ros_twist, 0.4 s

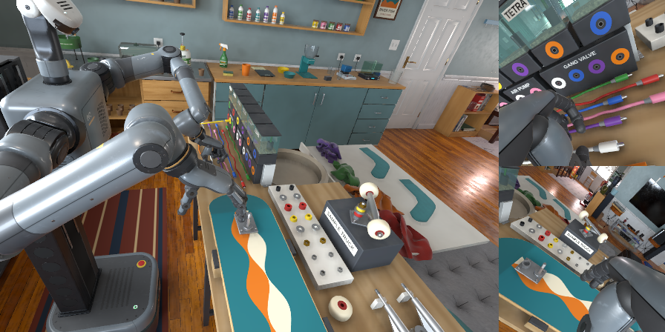R 444 -421 1174, 0 0 -100, 100 0 0, 96, tips 17 -13 122, 29 106 123, 6 107 125, -18 107 121. L 508 51 964, 4 -8 -100, -91 -42 -1, 7, tips 17 -30 108, 25 -63 109, 6 -44 75, -13 -40 67. Base. Camera 393 -826 1570, 24 79 -56, 97 -21 12

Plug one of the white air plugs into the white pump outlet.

right_twist: {linear: {x: 0.000, y: 0.000, z: 0.000}, angular: {x: 0.00, y: 0.00, z: 0.00}}
right_gripper: {position: 0.096}
right_thumb: {thumb_x: 0.000, thumb_y: 0.000, thumb_z: 0.000}
right_index: {index_x: 0.000, index_y: 0.000, index_z: 0.000}
right_middle: {middle_x: 0.000, middle_y: 0.000, middle_z: 0.000}
right_ring: {ring_x: 0.000, ring_y: 0.000, ring_z: 0.000}
left_twist: {linear: {x: -0.002, y: -0.018, z: -0.062}, angular: {x: 0.00, y: 0.00, z: -0.02}}
left_gripper: {position: 0.007}
left_thumb: {thumb_x: 0.000, thumb_y: 0.000, thumb_z: 0.000}
left_index: {index_x: 0.000, index_y: 0.000, index_z: 0.000}
left_middle: {middle_x: 0.000, middle_y: 0.000, middle_z: 0.000}
left_ring: {ring_x: 0.000, ring_y: 0.000, ring_z: 0.000}
cmd_vel: {linear: {x: 0.000, y: 0.000}, angular: {z: 0.000}}
